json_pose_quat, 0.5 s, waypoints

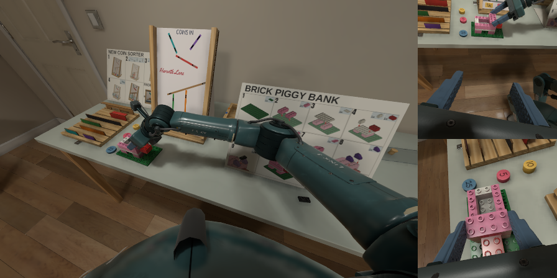R 516 228 73, 34 65 -68, 89 -45 1, 62. L 229 471 222, 59 -49 -64, -65 -76 -1, 73. Base. Head -5 43. Camera 111 -7 439, 73 -6 -68, -9 -100 0
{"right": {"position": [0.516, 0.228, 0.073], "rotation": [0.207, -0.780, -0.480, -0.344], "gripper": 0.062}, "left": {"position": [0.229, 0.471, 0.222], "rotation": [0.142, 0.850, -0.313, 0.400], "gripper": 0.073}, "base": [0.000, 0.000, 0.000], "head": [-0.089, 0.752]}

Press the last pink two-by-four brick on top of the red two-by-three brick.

{"right": {"position": [0.516, 0.228, 0.070], "rotation": [0.209, -0.781, -0.479, -0.342], "gripper": 0.073}, "left": {"position": [0.229, 0.471, 0.223]}}
